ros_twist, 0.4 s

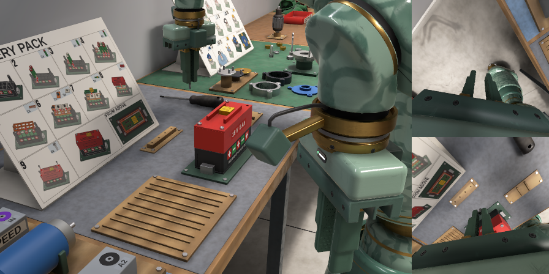R 490 -170 147, 1 0 -100, -85 -53 -1, 8. L 364 486 176, 0 0 -100, 14 -99 0, 21. Base. Camera 509 838 467, -5 -90 -42, -100 6 0

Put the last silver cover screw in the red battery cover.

right_twist: {linear: {x: -0.157, y: 0.082, z: 0.013}, angular: {x: 0.00, y: -0.01, z: 2.03}}
right_gripper: {position: 0.000}
left_twist: {linear: {x: 0.000, y: 0.000, z: 0.000}, angular: {x: 0.00, y: 0.00, z: 0.00}}
left_gripper: {position: 0.021}
cmd_vel: {linear: {x: 0.000, y: 0.000}, angular: {z: 0.000}}
